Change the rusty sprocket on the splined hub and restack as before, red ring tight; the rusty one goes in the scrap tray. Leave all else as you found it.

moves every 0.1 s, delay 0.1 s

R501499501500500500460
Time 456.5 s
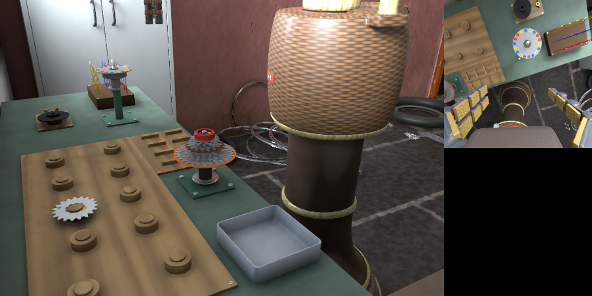C525 R451532536500600500483500598132e524387538

R503500497500502500460
R505501491500506500460
R510503479500513500500
R514506466500521500500
R518509456500527500460
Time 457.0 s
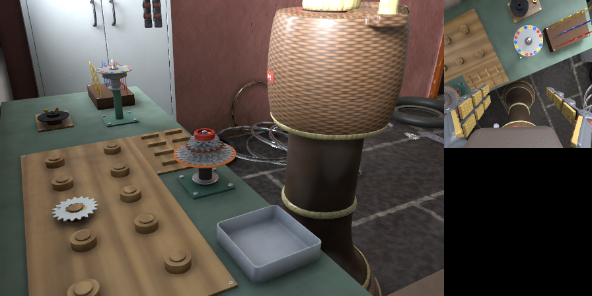C525 R454534528500600500500500600118e525387534

R520510450500530500460
R522511448499531500460
R522511448499532501460
R521511448499533501500
R520510448499533500500
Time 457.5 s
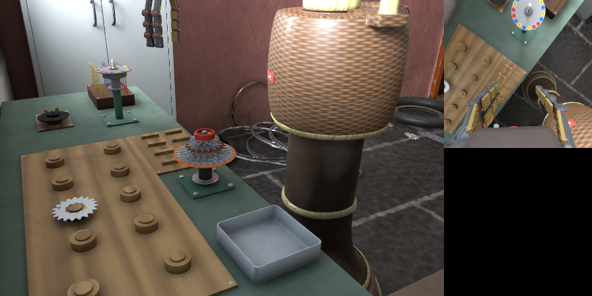C525 R464540504500600501548499588081e527388525

R521511448499533500500
R521511448499532500500
R521511448498532500500
R521511448498533500500
R521511448498533500500
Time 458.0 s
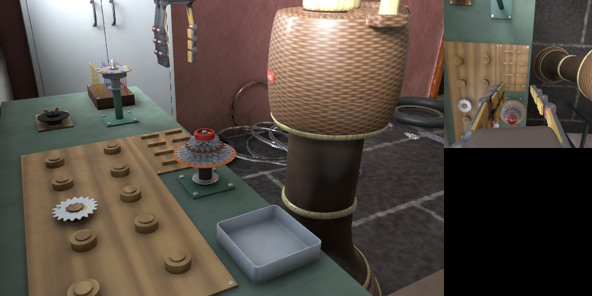C525 R475547474500600501591500541061e528393507

R521511448499533500500
R521511448499533500500
R521511447499533500500
R521511448499532500500
R520510450498531501500
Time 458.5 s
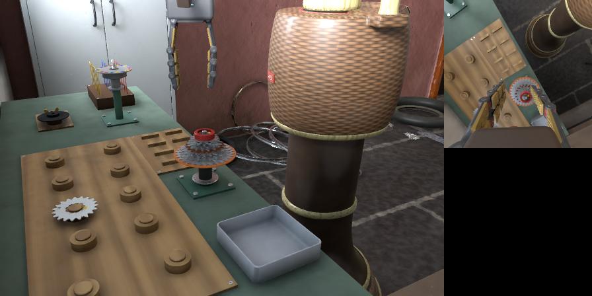C525 R486553447500600502599500485061e530400491

R516514460498526501500
R511520474499518500500
R505521488499509499500
R501516496
R500508500
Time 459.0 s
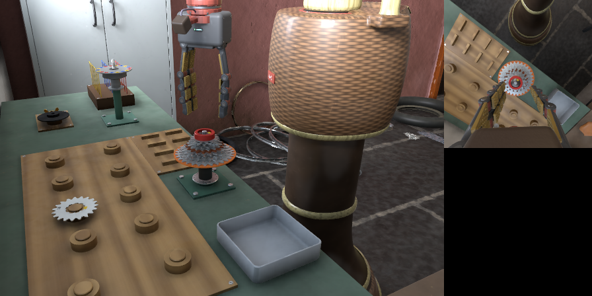C525 R491563434501600501591500458061e530407481

hold
hold
hold
hold
hold
